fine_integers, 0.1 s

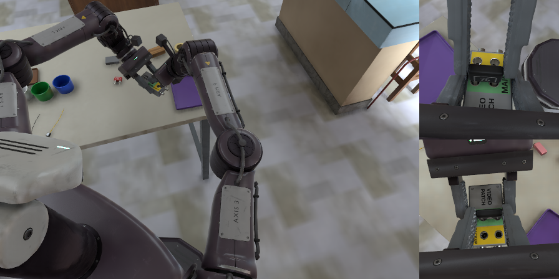R 565 305 192, -1 74 -68, 100 1 0, 31. L 560 308 151, 0 -73 -69, -100 0 0, 50. Camera 109 -178 859, 44 25 -86, 52 -85 1
56511,30456,19200,-17253,-17379,-7557,3077,56007,30836,15093,17438,-17382,7478,4972

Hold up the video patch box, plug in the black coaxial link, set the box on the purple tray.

56438,30547,18115,-17285,-17397,-7520,0,56043,30810,15265,17417,-17380,7508,3972
